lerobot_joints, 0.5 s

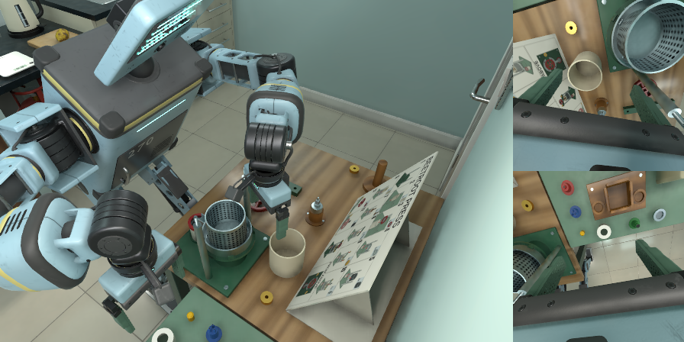R joints 139 60 -89 100 -78 104 -138, 503 -346 993, 0 0 -100, 0 -100 0, 110. L joints 134 -3 -89 63 100 -96 -49, 548 -62 961, 0 0 -100, -90 43 1, 107. Torso joints 332. Base. Camera 830 -473 1578, -43 58 -69, 82 58 -3
{"right_j1.pos": 139.5, "right_j2.pos": 59.6, "right_j3.pos": -89.5, "right_j4.pos": 100.2, "right_j5.pos": -78.4, "right_j6.pos": 103.5, "right_j7.pos": -137.9, "right_grip.pos": 100, "left_j1.pos": 133.8, "left_j2.pos": -2.9, "left_j3.pos": -88.6, "left_j4.pos": 62.9, "left_j5.pos": 100.2, "left_j6.pos": -96.3, "left_j7.pos": -49.1, "left_grip.pos": 97, "t1.pos": 332.3, "forward.pos": 0.0, "left.pos": 0.0, "turn_left.pos": 0.0}

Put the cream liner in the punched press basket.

{"right_j1.pos": 139.3, "right_j2.pos": 59.6, "right_j3.pos": -89.6, "right_j4.pos": 100.3, "right_j5.pos": -78.4, "right_j6.pos": 103.4, "right_j7.pos": -137.9, "right_grip.pos": 100, "left_j1.pos": 126.9, "left_j2.pos": -1.4, "left_j3.pos": -92.6, "left_j4.pos": 58.5, "left_j5.pos": 95.3, "left_j6.pos": -90.5, "left_j7.pos": -55.9, "left_grip.pos": 97, "t1.pos": 333.6, "forward.pos": -0.2, "left.pos": 0.1, "turn_left.pos": 0.0}
